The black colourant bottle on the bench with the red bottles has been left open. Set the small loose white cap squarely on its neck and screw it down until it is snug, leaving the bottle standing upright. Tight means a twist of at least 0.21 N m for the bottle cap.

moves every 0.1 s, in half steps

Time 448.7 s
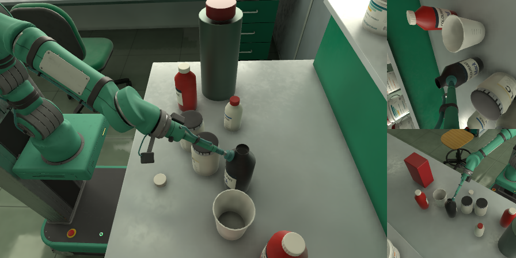C550 R516645343579562497439579509040e376567386

R444476504500500518500
R437482505501500524500
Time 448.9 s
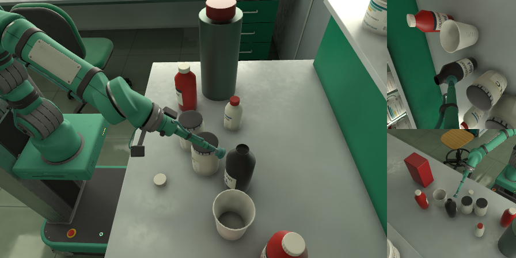C550 R509643344574567497433574509040e372564387

R437492503501500529500
R432500503501500533500
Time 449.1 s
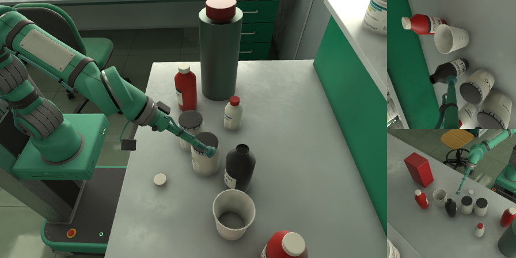C550 R504642344569573497428569510040e369563389

R428508503502500535500
R426514504503500537500
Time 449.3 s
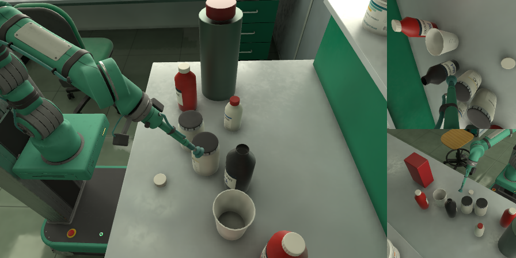C550 R494643344556582498418556510040e367562390

R424520505501500538500
R427524506501500538500
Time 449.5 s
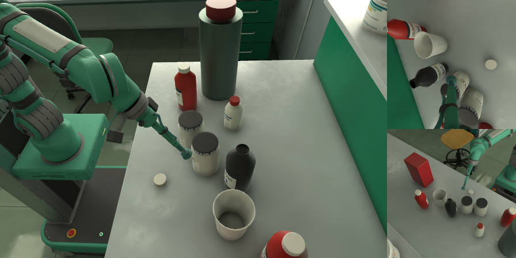C550 R485646345545589498411545511040e367561390

R429530507501500538500
R433536505501500538500
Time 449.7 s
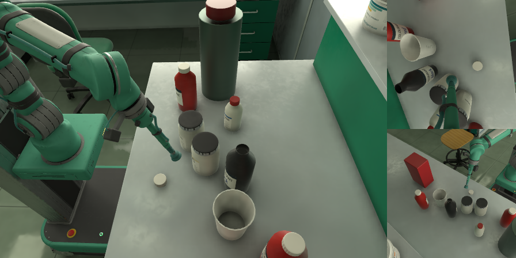C550 R478650346532595498406532511040e368561390

R437542505503500537500
R440548506503498537500
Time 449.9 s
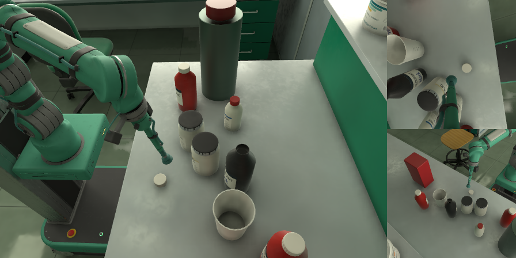C550 R471655346519598499403519511040e370562388

R444554504501498538500
R454552503500500531500
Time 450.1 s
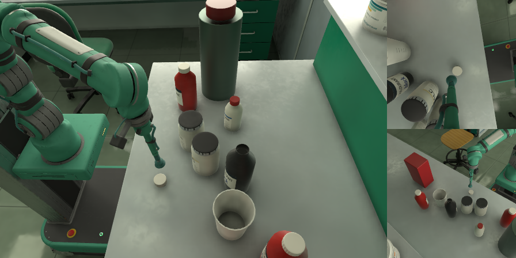C550 R465661347506600500401506511040e374563387

R472546503501500520500
R485532501
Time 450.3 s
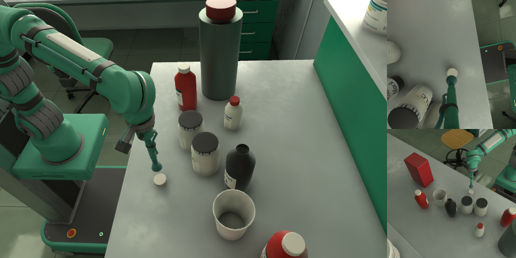C550 R462666347500600500401500511040e377564386

R494514501
hold
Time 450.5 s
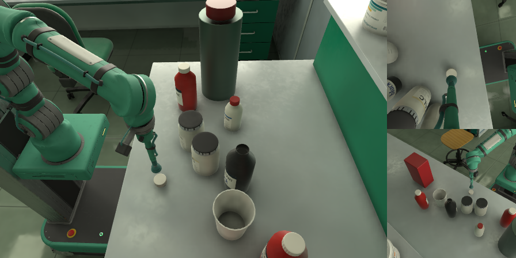C550 R462667347500600500401500511040e378564385

hold
hold
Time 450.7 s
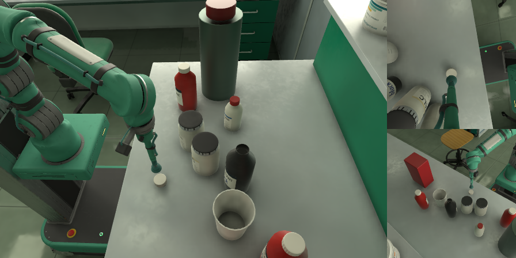C550 R462667347500600500401500511040e378564386

hold
hold
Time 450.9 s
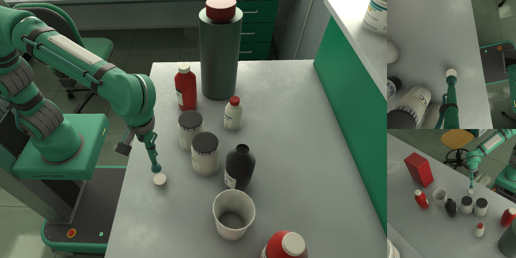C550 R462667347500600500401500511040e378564386

R497498499
hold
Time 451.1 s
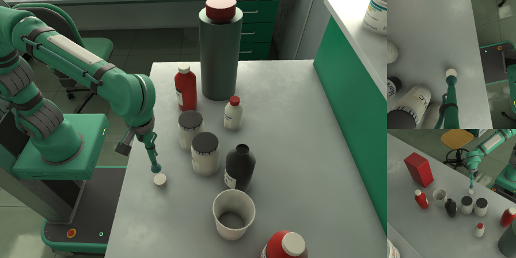C550 R462667347500600500401500511040e378564386

R498498501
hold
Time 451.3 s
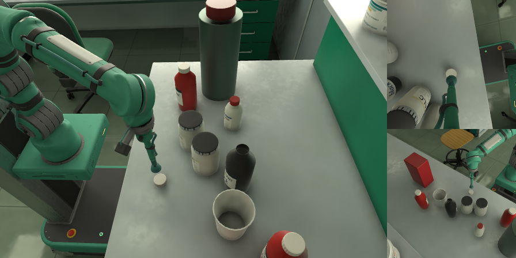C550 R462667347500600500401500511040e377564386

hold
R500524500501500502460
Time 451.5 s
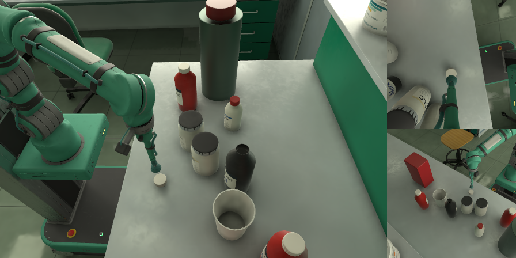C550 R462667347500600500401500511040e377564386

R502550499
R502560499
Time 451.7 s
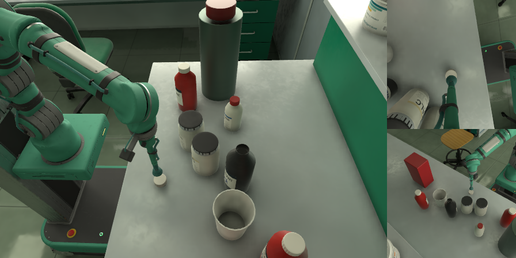C550 R462674347499600501401499511000e380565385

R500554500
R500544500
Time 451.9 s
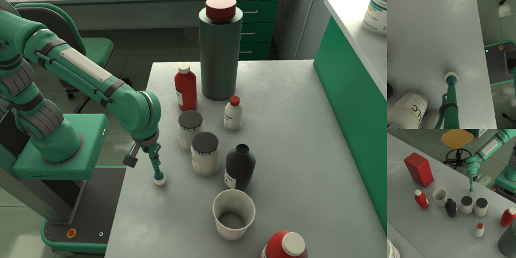C550 R462679347499600501401499511000e382566384

R499530498
R499518498
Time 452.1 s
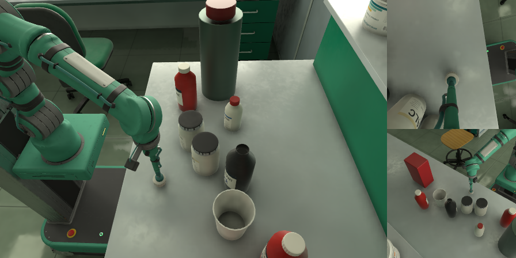C550 R462683347499600501401499511000e383566383

R498512501
hold
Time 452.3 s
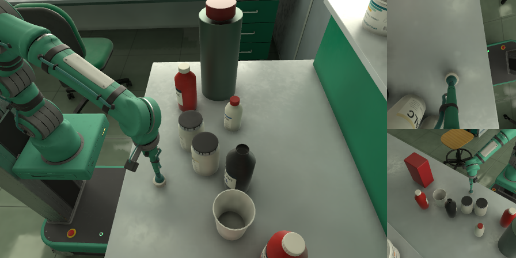C550 R462683347500600500401500511000e383567383

R500504500
hold
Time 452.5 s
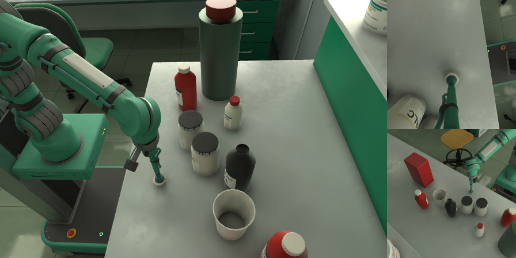C550 R462683347500600500401500511000e383567383

hold
R500502500
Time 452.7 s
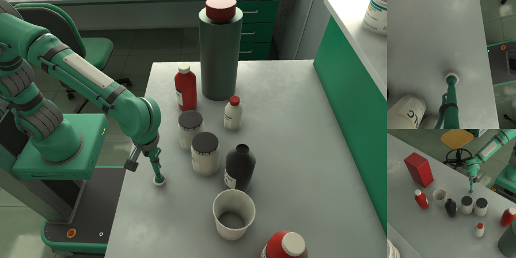C550 R462683347500600500401500511000e383567383

R500492500e504482498
R500478500e506468499
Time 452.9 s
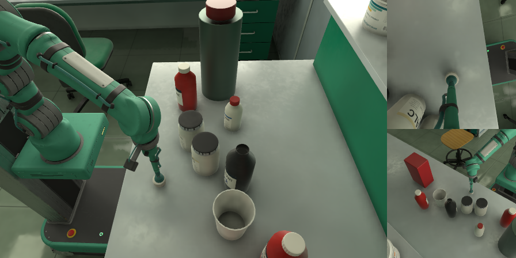C550 R462682347500600501401500511000e383565383

R502464499498500501500e502460499
R502454499e503452501
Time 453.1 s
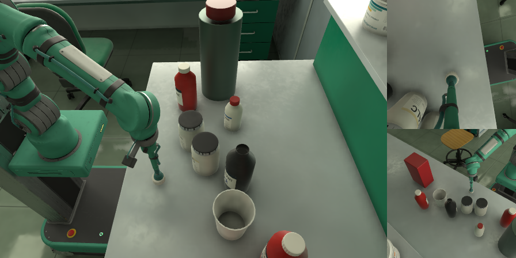C550 R462677347500600500401500511000e384561383

R502442499e498448501
R502442499e496452502
